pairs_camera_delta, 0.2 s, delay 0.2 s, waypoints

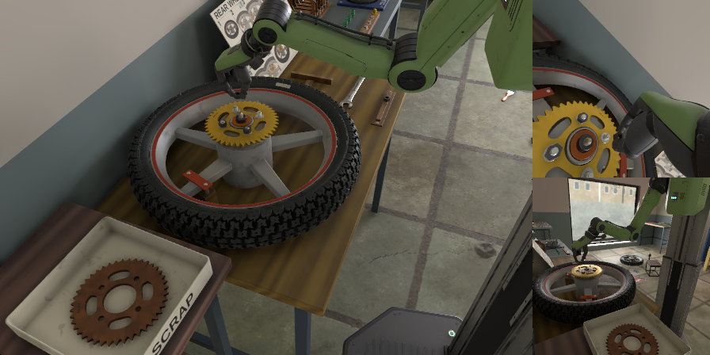R -69 -200 1024, 11 60 79, -91 -26 32, 4, tips 15 33 124, 16 60 125, 7 45 63, -10 43 56. Base. Camera 777, -6 -71 -70

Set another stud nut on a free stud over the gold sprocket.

position x=-6 y=+13 z=+8 rotation rx=-0.3 ry=-0.3 rz=-0.1 grip=-4 thumb thumb_x=+2 thumb_y=+13 thumb_z=-4 index index_x=+2 index_y=-11 index_z=-4 middle middle_x=+0 middle_y=-1 middle_z=+1 ring ring_x=+0 ring_y=+0 ring_z=+0 | base forward=+0 left=+0 turn_left=+0.0
